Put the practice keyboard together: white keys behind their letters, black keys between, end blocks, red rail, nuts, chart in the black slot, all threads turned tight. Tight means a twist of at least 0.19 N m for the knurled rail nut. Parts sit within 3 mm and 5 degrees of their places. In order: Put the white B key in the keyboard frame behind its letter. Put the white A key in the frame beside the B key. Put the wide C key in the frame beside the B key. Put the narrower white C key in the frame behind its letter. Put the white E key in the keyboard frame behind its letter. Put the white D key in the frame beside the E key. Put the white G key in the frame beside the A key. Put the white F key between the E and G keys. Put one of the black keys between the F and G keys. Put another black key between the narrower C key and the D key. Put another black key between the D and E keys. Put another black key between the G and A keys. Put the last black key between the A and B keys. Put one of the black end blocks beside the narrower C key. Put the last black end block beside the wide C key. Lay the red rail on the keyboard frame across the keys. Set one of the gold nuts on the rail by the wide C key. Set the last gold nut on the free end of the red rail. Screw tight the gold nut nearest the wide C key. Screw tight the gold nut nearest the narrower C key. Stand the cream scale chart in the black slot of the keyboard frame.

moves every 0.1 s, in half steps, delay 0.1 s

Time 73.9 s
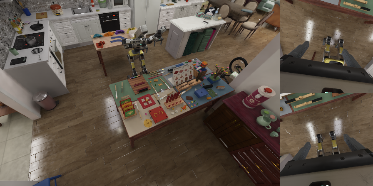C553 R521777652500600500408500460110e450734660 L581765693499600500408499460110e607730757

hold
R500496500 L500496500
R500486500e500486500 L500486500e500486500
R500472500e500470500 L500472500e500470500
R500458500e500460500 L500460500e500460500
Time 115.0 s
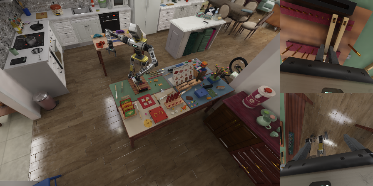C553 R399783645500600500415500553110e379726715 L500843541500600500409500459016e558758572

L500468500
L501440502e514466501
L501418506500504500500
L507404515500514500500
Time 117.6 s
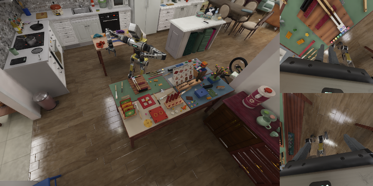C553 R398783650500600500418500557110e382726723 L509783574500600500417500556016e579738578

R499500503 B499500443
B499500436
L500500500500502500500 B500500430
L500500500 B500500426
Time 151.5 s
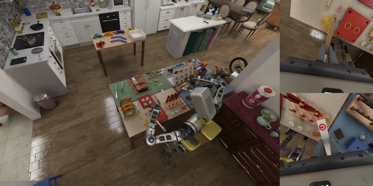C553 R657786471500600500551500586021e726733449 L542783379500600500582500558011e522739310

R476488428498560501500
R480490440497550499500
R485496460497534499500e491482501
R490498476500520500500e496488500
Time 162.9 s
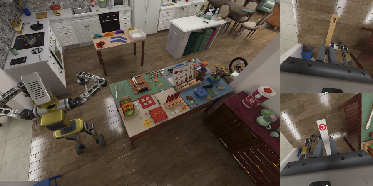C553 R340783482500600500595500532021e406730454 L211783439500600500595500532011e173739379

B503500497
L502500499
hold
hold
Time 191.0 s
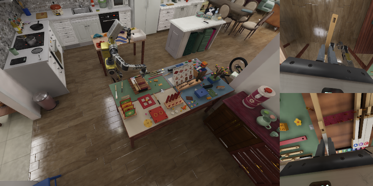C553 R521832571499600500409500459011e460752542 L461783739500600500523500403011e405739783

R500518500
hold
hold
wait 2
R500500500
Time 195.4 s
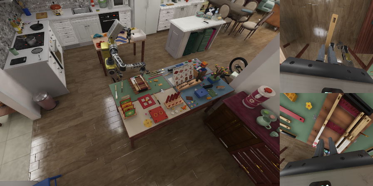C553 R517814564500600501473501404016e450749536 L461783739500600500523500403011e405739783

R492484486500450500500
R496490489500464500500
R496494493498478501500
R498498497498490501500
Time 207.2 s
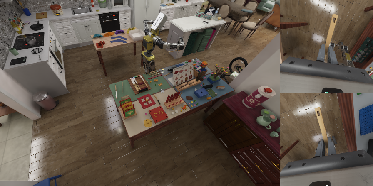C553 R682811729500600500530500405011e666748659 L601783815500600500547500412011e536739843

B491500498
B482500496
B471500494
B462500492
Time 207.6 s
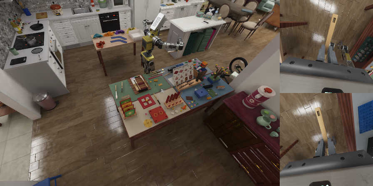C553 R676811724499600499529500404011e659748655 L596783811500600500546500411011e531739840

B454500491
B448501490
B442501488
B437501487
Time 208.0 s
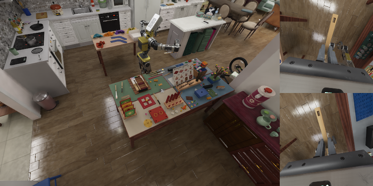C553 R656811710500600499526500403011e637748641 L579783800500600500543500410011e514739831

B434501487
B433501486
B433501486
B434501486
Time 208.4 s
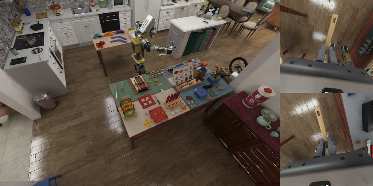C553 R629811693500600500522500402011e607748625 L556783785500600500539500408011e493739819

B436500487
B440500488
B446501489
B453501490
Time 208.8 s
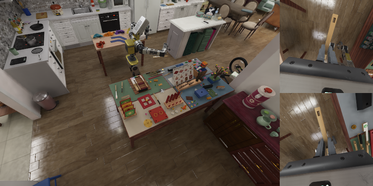C553 R604811678500600500518500402011e580748611 L535783773500600500536500407011e473739809

B460500492
B469500494
B478500496
B487500497
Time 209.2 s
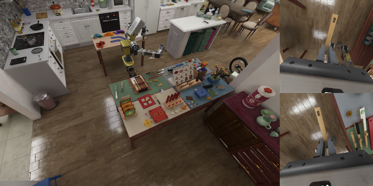C553 R591811670500600500516500401011e565748604 L523783767500600500534500406011e462739804

B496500498
B500500494
B501500486
B500500477
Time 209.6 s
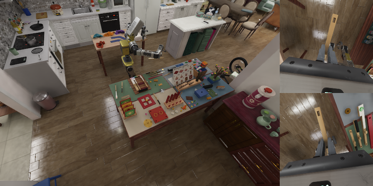C553 R590811667500600499514499401011e563748601 L524783766500600500532500405011e464739804

B500500470
R501500497 L502500499 B500500462
L502500499 B500500455
B499500448
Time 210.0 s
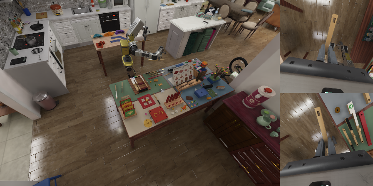C553 R589811653500600500502500400011e554748590 L535783758500600500521500402011e479739803

B499500442
B500500436
R499500498 L502500499 B500500431
B500500427
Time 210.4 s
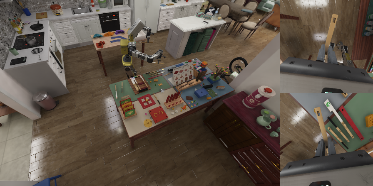C553 R582811629500600500483500401011e536748574 L549783742500600500502500400011e504739797

B500500424
B500500421
B500500419
B500500419
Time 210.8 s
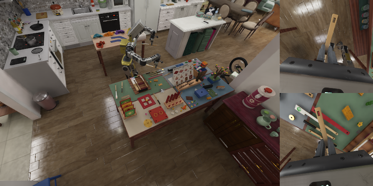C553 R568811602500600500460500408011e510748559 L563783720500600500478500403011e532739784

B500500419
B500500419
B500500420
B500500423
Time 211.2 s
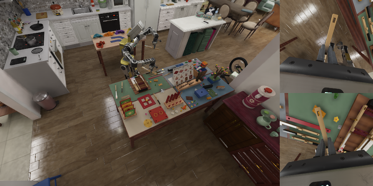C553 R546811578500600500439500421011e480748551 L571783693500600500454500411011e557739763

B500500426
B500500430
B500500435
B500500441
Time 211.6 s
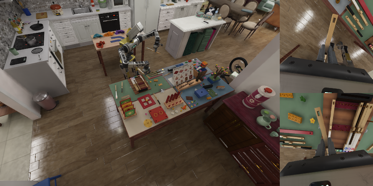C553 R524811562500600500423500436011e453748550 L573783669500600500436500423011e574739741

B500500447
B500500453
R501500502 B500500460
L499500503 B500500467
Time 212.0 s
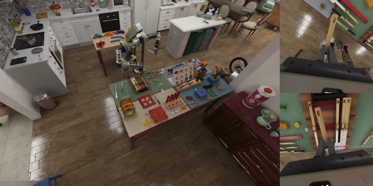C553 R507811554500600500415500448011e435748553 L571783653500600500426500433011e583739724

B500500475
B500500484
R503500501 L501498502 B500500492
hold
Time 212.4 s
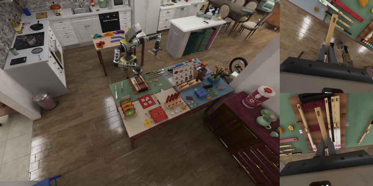C553 R500811552500600500412500453011e429748555 L570783648500600500422500437011e585739717

hold
L500500500
hold
hold
R508506498
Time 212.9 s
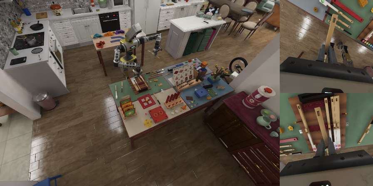C553 R501811552499600500412500453011e429748555 L570783648500600500422500437011e585739718

R519512493500502500500
R538524486500506500500
R552538482500508500500
R555552483500506500500
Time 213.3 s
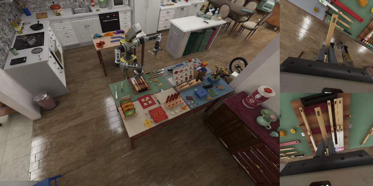C553 R508816550499600501410499456011e437751556 L570783648500600500422500437011e585739718

R547560486499506498500
R533564489
R517562494
R508548498
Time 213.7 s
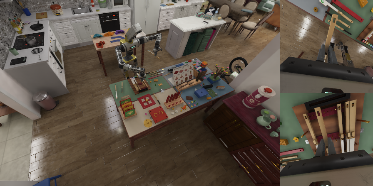C553 R516830547499600500409500459011e447758558 L570783648500600500422500437011e585739718

R502530499500502500500
R500512500
hold
R500500500
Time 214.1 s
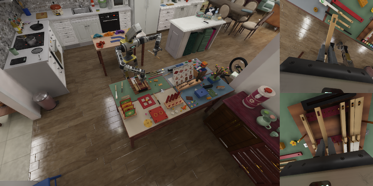C553 R516834547499600500409500459011e447761559 L570783648500600500422500437011e585739718

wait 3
R500500500
R500504500
R500508500e503496501
R500510500
R500508500
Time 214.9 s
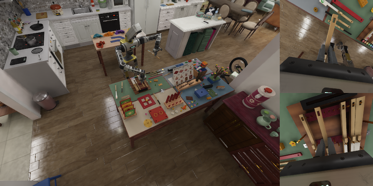C553 R516836547500600500409500459011e448760559 L570783648500600500422500437011e585739718

R500510500
R500510500
R500510500
R500510500
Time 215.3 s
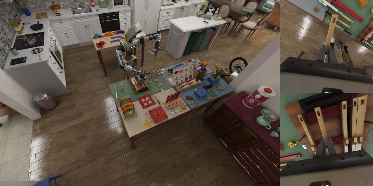C553 R516838547500600500409500459011e448762559 L570783648500600500422500437011e585739718

R500510500
R500510500
R500510500
R500508500
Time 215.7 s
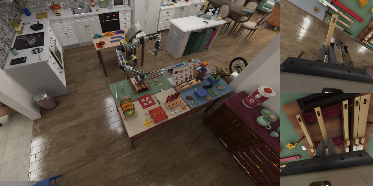C553 R516840547499600500409500459011e449763560 L570783648500600500422500437011e585739718

R500508500
R500510500
R500510500
R500508500
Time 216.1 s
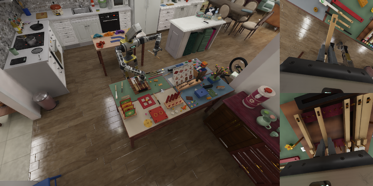C553 R516842547499600500409500459011e449764560 L570783648500600500422500437011e585739718

R500508500
R500506500
hold
R500500500500500500510
